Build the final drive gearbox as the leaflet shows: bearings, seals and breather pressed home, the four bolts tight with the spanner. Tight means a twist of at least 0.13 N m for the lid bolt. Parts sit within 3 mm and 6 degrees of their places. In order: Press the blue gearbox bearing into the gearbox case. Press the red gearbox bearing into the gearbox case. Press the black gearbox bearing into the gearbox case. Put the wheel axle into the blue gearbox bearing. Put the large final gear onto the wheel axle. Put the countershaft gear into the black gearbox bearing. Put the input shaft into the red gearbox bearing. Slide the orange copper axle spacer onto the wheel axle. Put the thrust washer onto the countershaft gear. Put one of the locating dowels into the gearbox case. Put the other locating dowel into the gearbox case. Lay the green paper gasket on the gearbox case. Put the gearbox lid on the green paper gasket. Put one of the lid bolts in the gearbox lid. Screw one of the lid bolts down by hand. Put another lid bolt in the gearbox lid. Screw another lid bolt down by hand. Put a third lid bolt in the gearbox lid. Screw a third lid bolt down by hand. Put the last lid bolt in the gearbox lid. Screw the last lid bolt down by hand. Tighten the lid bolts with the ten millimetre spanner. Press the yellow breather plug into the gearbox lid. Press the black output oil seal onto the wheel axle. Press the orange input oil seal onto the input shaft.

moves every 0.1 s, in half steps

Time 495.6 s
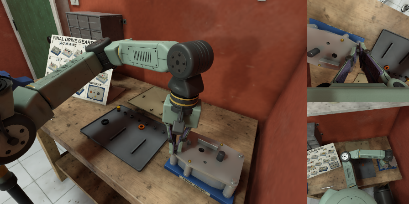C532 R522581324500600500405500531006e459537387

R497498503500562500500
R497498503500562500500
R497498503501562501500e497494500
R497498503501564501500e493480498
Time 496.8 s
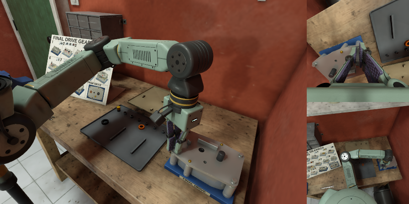C532 R522582323501600499445501584006e459536387

R500500500500500500511
R500500500
hold
hold
hold
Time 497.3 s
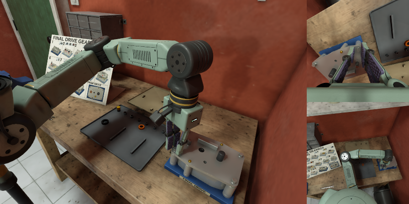C532 R522582324501600499445501584017e459536387

R500482500
R497466503500498500519
R486470511501490501500
R473486521501482501500
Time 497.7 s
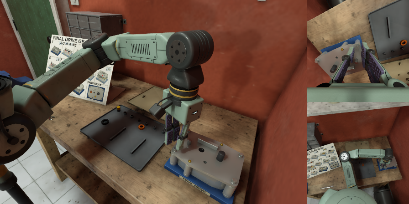C532 R521576325500600500442500582022e457534387

R457502533500470500500
R441516546499458501500
R431518552499450501500
R425516555501448501500
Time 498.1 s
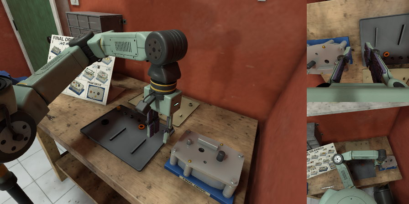C532 R508579334500600499421501561036e441534393

R435514548501454501500
R445512541500458503500
R458508532499468501500
R468506522500478500500
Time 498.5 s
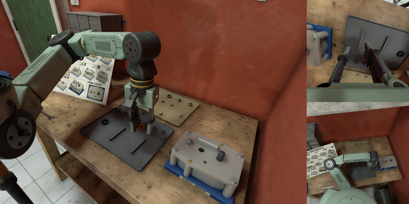C532 R496581343500600500406500534036e424535396

R483504511501488501500
R496502504
hold
hold
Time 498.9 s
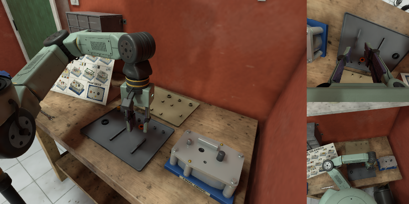C532 R494582344500600500404500528036e421535396

hold
B498500507
B495499518
B491498530
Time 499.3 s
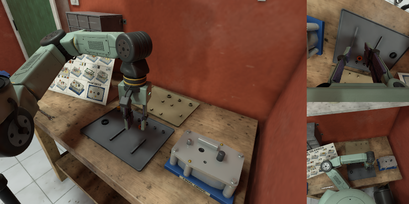C532 R490582348500600500403500525036e417534397

B488497542
B484496553
B482496560
B480495567
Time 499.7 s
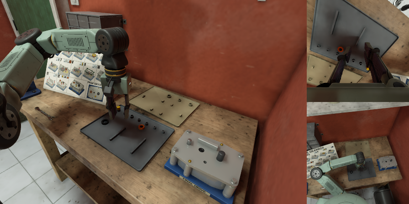C532 R472582362500600500400500509036e395535398

B480495570
B480495571
B480494571
B480495568
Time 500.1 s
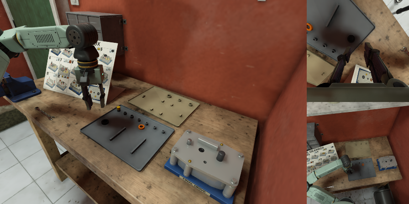C532 R446582376500600500401500487036e362535394

B482495564
B484496557
R500500500 B487497546
B489498536
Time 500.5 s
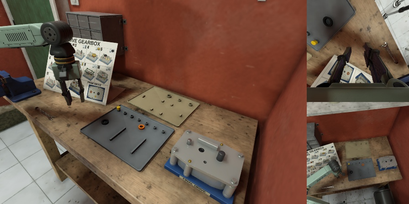C532 R425582383500600500404500471036e337535386

B493498524
B497499512
hold
hold
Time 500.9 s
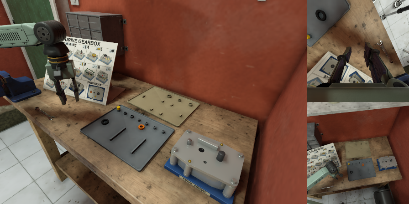C532 R421582384500600500405500468036e331535383

hold
hold
hold
R482504501500490500500
R460506502500476500500
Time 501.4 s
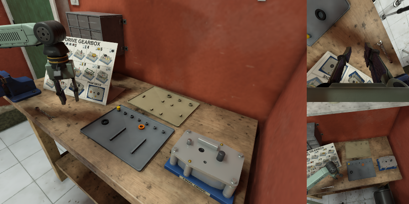C532 R419582384500600500406500465036e330535383

R435508502500460500500
R416512503500448500500
R409512504500444500500
R408512502500444500500
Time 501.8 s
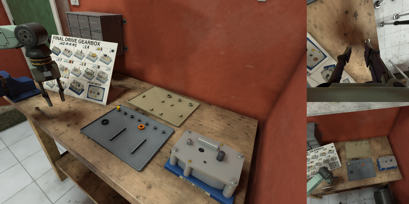C532 R402584384500600500425500434036e314536369

R419514503500454500500
R435514502499466501500
R462520501499480501500
R483524500
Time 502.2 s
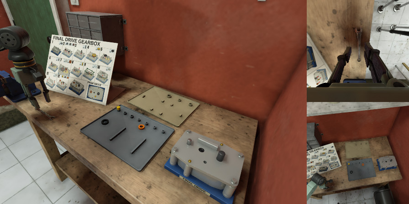C532 R388588384501600500445500416036e303540355

R496516501
hold
hold
hold
hold
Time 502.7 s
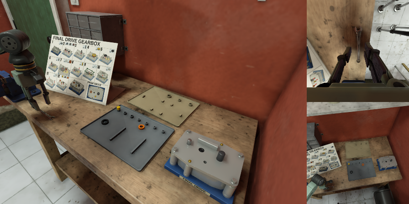C532 R388590384500600500445500416036e303541355

R500514497500498500487
R500528494501498501500
R500536497
R501538499500500500500
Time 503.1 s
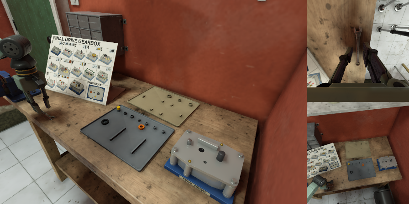C532 R388595384499600500446500416025e303543355

R501532499
R500522500
R500512500
hold
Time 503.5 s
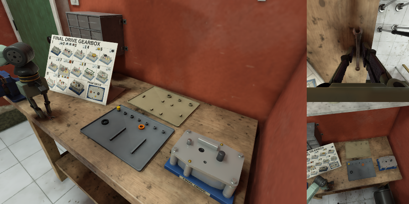C532 R388600384500600500446500416023e302545355

hold
hold
R500500500500500500477
hold
hold
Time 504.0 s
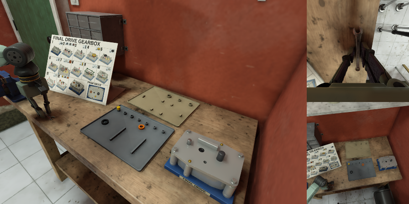C532 R388601384500600500446500416015e302545355

hold
hold
hold
hold
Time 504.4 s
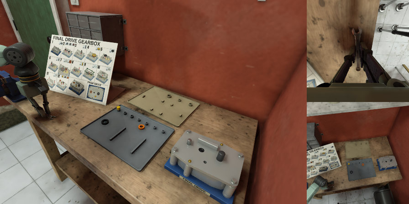C532 R388600384500600500446500416011e302545355

hold
hold
hold
R503478497500498500500
R513460493500496500500
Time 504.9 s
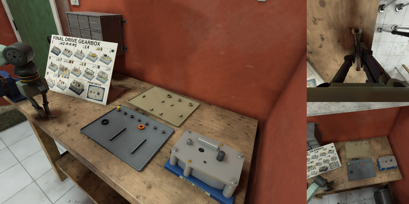C532 R388599383500600500447500415011e303544355

R541462480500490500500
R570474466500480500500
R593480455500474500500e571436568
R604484447499470499500e589428572
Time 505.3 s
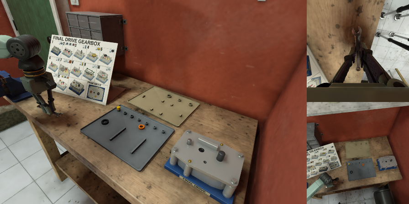C532 R402592377499600501459500409011e313533366

R606482445499466499500e602456583
R607480444499462499500e613488591
R600484448499462499500e616502583
R589486456499466499500e608508569
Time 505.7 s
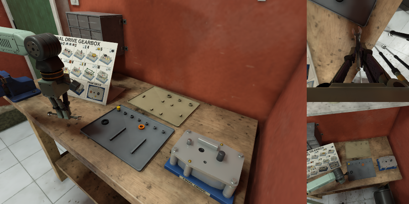C532 R425588365499600501484500401011e337527384

R567488466499474499500e585504546
R549492475499482499500e563504528
R527494485500490497500e534506515
R509498495
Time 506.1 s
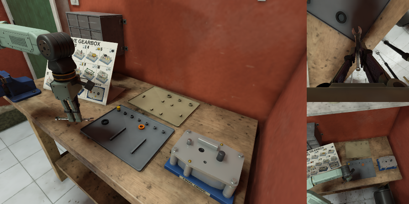C532 R436586360499600500499500400010e351528391

hold
hold
B501500499
B504498489
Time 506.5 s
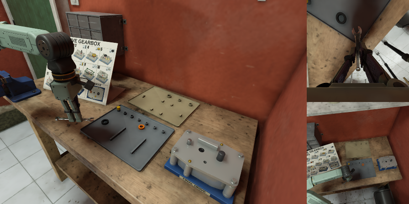C532 R436586360500600500499500400010e351528392

B510494473
B515491457
B518489450
B517490452
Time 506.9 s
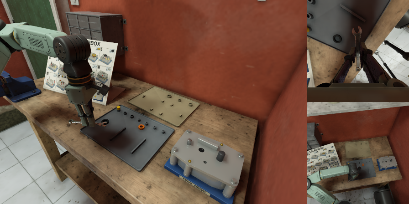C532 R452586353500600500488500401010e372528394

B514492462
B507496482
hold
hold
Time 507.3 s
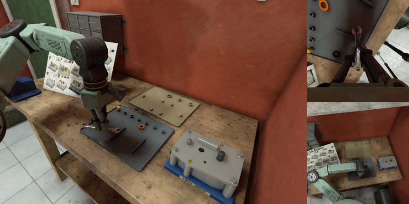C532 R463586348500600500480500402010e385528395

hold
hold
hold
hold
R514496489500494500500
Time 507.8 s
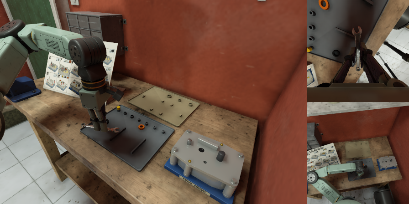C532 R462586349500600500481500402010e385528395

R533492477500488500500e554500507
R553488463500480500500e585502507
R569484453500474500500e605500502
R580478442500470500500e619494491
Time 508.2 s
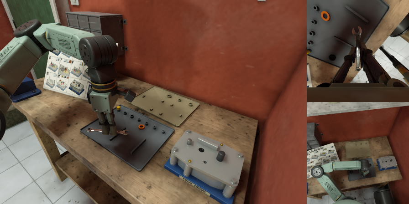C532 R473584341500600500495500400010e402527396

R586478437500468500500e621496484
R586478437500468500500e619500474
R586478437499470499500e607488464
R579476441500474497500e596494461
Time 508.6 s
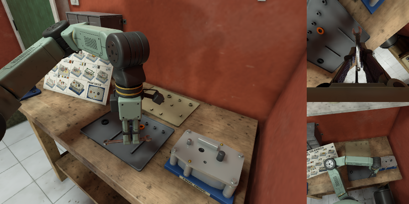C532 R492579328499600500519500402011e428526390

R569474448500480497500e584506463
R556486457499484499500e566504467
R542502468500486500500e546498473
R522516482501492499500
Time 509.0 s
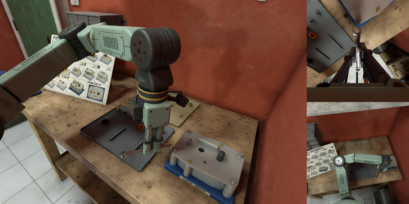C532 R505576318499600500532500405010e443526383

R509520492
R501514499499500499500
hold
hold
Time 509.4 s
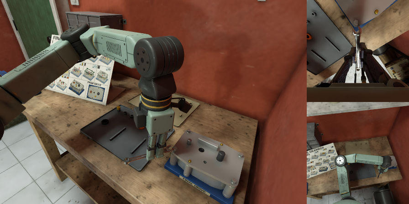C532 R506579317500600500533500406010e444527383

hold
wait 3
R503504503500506500500
R503508506500510500500
R503512506500510500500
